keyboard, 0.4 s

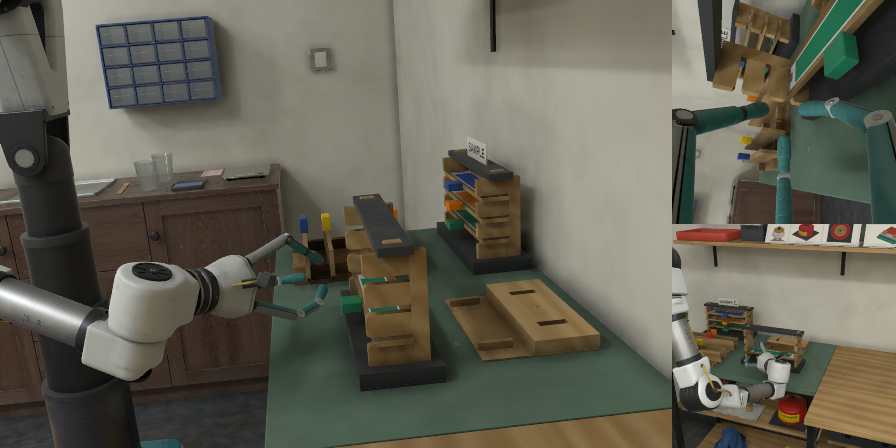R -63 327 931, 64 21 74, -31 95 -1, 37, tips 0 -25 199, 21 12 199, -21 13 199. Base. Camera 1215, -2 26 97, 100 8 0

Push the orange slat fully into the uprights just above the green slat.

> d14 r40 w79 i1 q4 j19 x1
